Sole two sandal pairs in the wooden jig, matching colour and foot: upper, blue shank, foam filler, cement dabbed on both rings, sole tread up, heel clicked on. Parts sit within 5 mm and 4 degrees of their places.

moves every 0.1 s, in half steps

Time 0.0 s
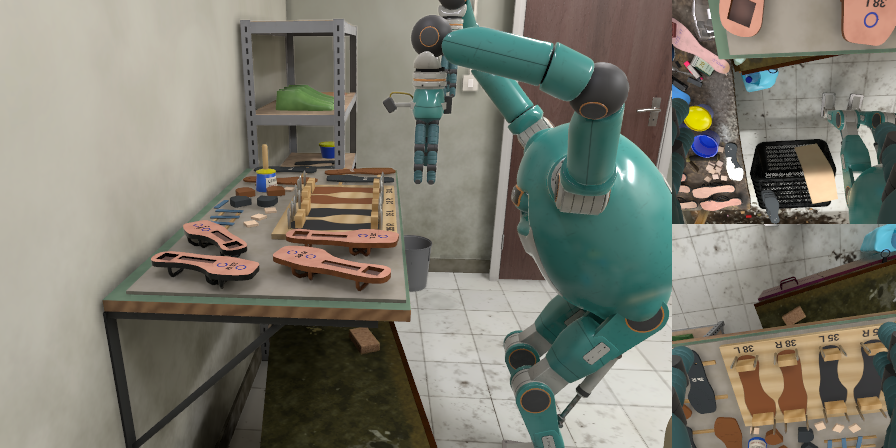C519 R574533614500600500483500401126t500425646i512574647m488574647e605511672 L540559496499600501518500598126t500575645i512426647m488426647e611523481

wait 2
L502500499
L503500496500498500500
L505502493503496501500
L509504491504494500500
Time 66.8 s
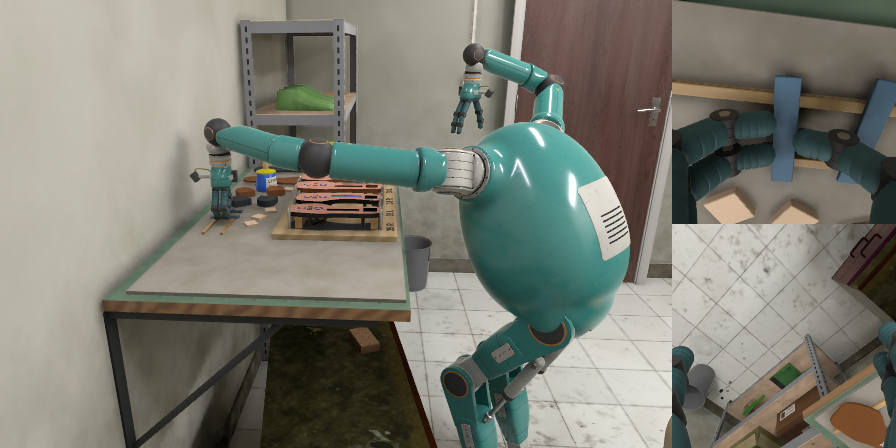C519 R611571701500600500428500430126t500425646i512574647m488574647e680541710 L421616593500600499503501600010t500515630i512487631m488488631e487567559

Lt500498497i500502498m500501498
Lt500496497i500503498m500501498
L500498500t500495498i500504499m500503499
L501490502i500505498
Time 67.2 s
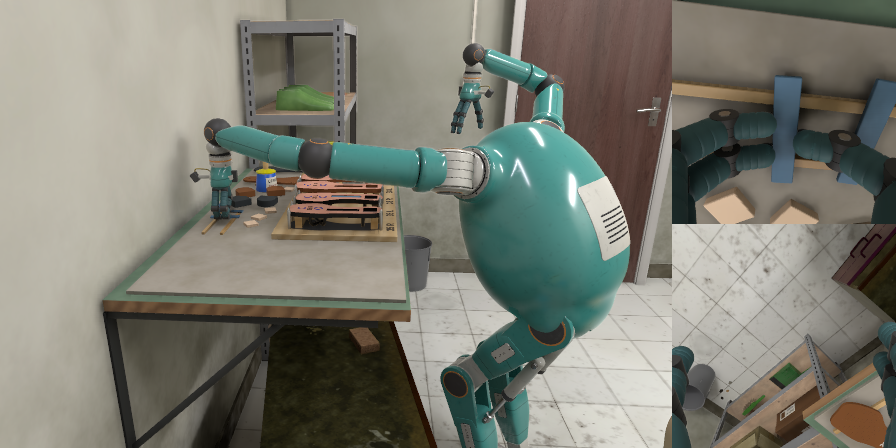C519 R611571701500600500428500430126t500425646i512574647m488574647e680541710 L421616593500600499503501600010t500514629i512487631m488487630e487567559

L505478504
L518466513t500495497m500504498
L536458524
L558456539500502500500
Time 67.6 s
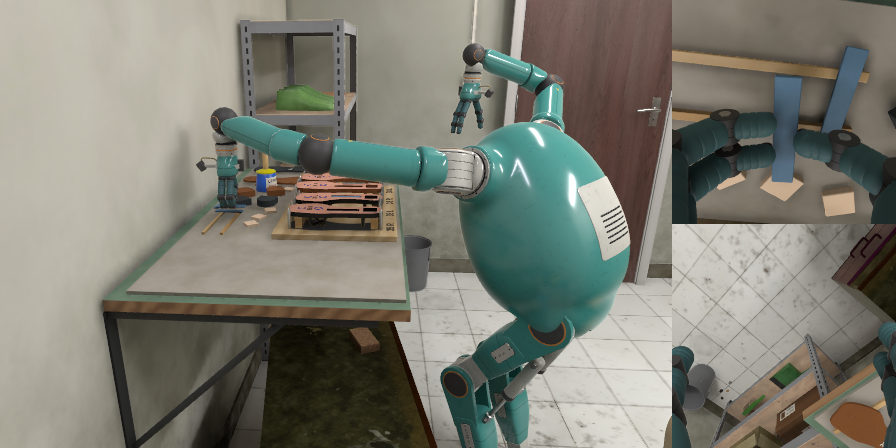C519 R611571701500600500428500430126t500425646i512574647m488574647e680541710 L426608597499600500503501600010t500514630i512487631m488487631e487565557

L575460550
L583464557
L584464559499502498500
L584464559
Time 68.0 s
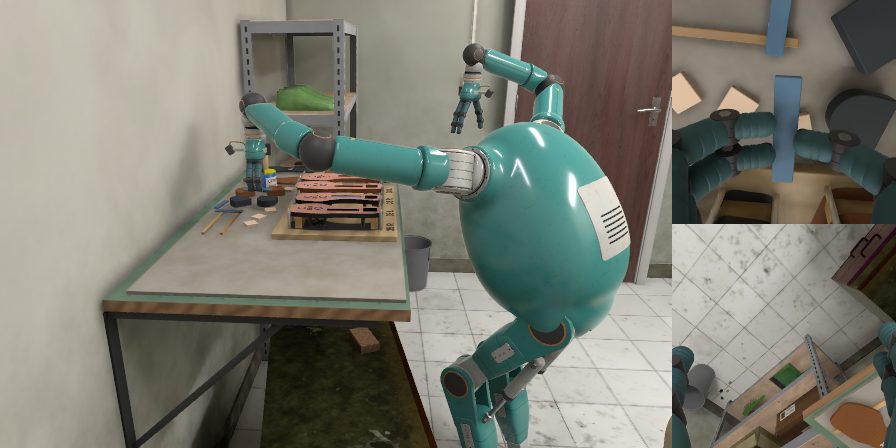C519 R611571701500600500428500430126t500425646i512574647m488574647e680541710 L445600610499600499505501600010t500514630i512487631m488487631e488562552

L584466559502502499500
L585472561502502499500
L585482561499502498500e502480524
L589492563499502498500e503478526
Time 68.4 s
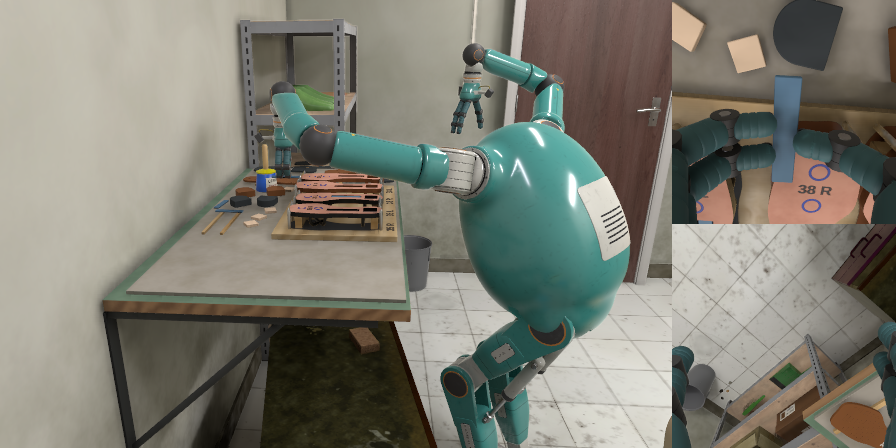C519 R611571701500600500428500430126t500425646i512574647m488574647e680541710 L463594623499600499506501600010t500514630i512487631m488487631e488559555

L589500563e501488531
L588506561502502499500
L586506562
L589504563499502498500
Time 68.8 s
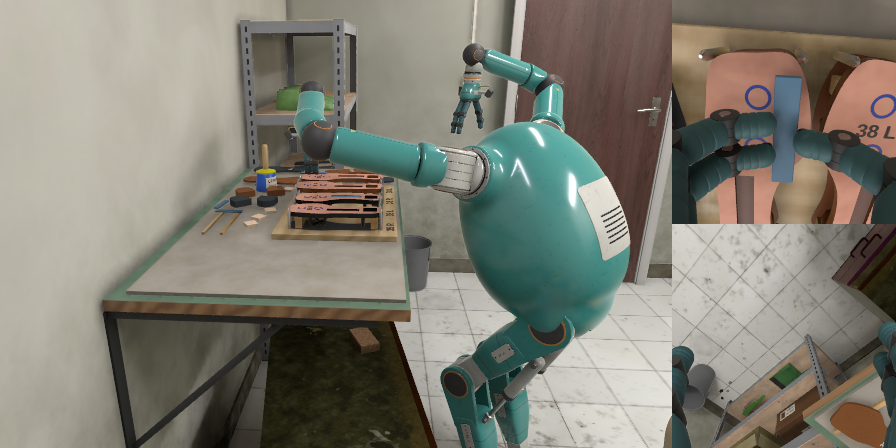C519 R611571701500600500428500430126t500425646i512574647m488574647e680541710 L483595637499600500507500600010t500514630i512487631m488487631e488558563

L589504563499502498500e507484555
L586506562500502500500e511480553
L585506561e513486561
L574510553500502500500e512498560
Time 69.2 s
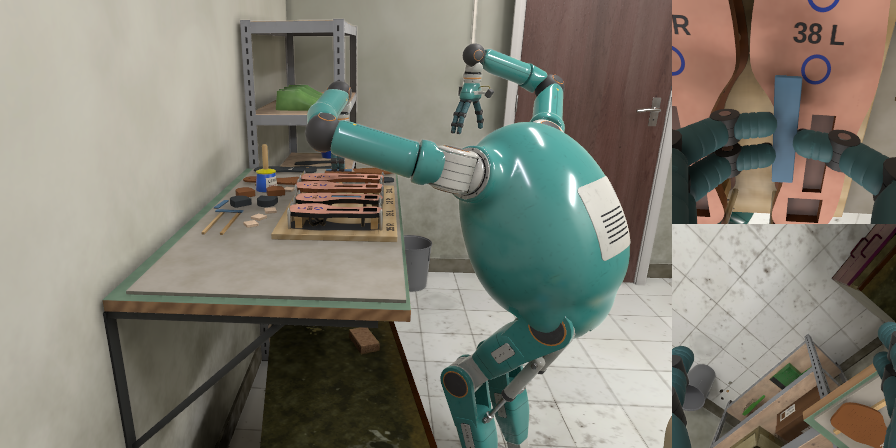C519 R611571701500600500428500430126t500425646i512574647m488574647e680541710 L502596650499600499509501600010t500514630i512487631m488487631e491555576

L559514541
L534520525
L516520512
L505512504
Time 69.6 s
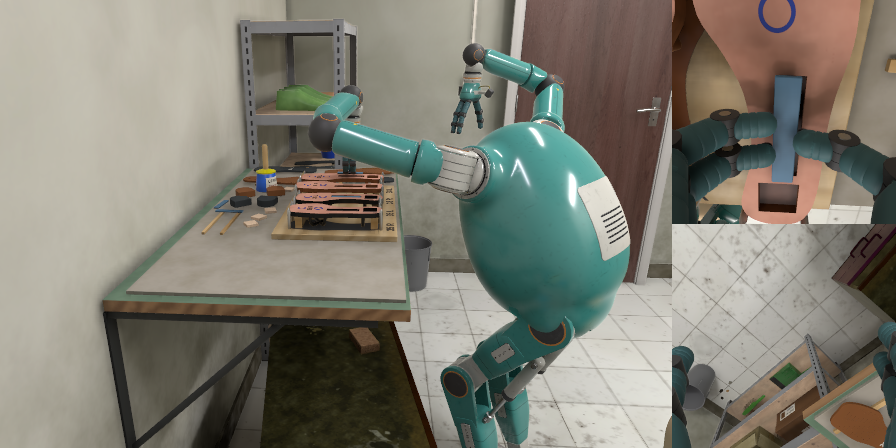C519 R611571701500600500428500430126t500425646i512574647m488574647e680541710 L509600655499600499509501600010t500514630i512487631m488487631e492556583

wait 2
L500500500
L503502501502500499500
L504506503504500498500
L503510501
